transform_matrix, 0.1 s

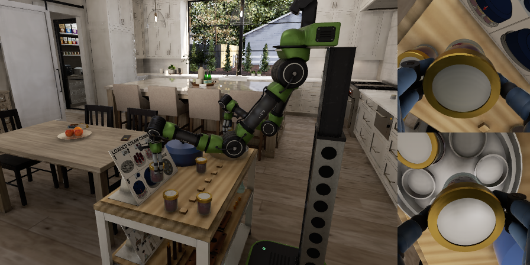R 493 -355 989, 0 2 -100, 7 100 2, 57, tips 0 -37 145, 12 37 147, -12 38 147. L 639 377 988, -1 1 -100, 66 -76 -2, 57, tips 0 37 145, 12 -37 147, -12 -37 146. Base. Camera 18 1349 1516, 36 -88 -29, -92 -38 0
right matrix: -0.997 0.072 -0.002 0.493 0.072 0.997 0.021 -0.355 0.003 0.021 -1.000 0.989; gripper: 0.057; thumb: 0.000 -0.037 0.145; index: 0.012 0.037 0.147; middle: -0.012 0.038 0.147
left matrix: 0.755 0.655 -0.014 0.639 0.655 -0.755 0.014 0.377 -0.002 -0.020 -1.000 0.988; gripper: 0.057; thumb: 0.000 0.037 0.145; index: 0.012 -0.037 0.147; middle: -0.012 -0.037 0.146
base: 0.000 0.000 0.000

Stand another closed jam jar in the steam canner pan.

right matrix: -0.997 0.072 0.000 0.492 0.072 0.997 0.022 -0.357 0.002 0.022 -1.000 0.990; gripper: 0.043; thumb: 0.000 -0.007 0.136; index: 0.012 0.013 0.141; middle: -0.012 0.012 0.140
left matrix: 0.755 0.655 -0.013 0.638 0.655 -0.755 0.015 0.376 0.000 -0.020 -1.000 0.990; gripper: 0.043; thumb: 0.000 0.008 0.136; index: 0.012 -0.012 0.141; middle: -0.012 -0.011 0.141
base: 0.000 -0.005 0.000
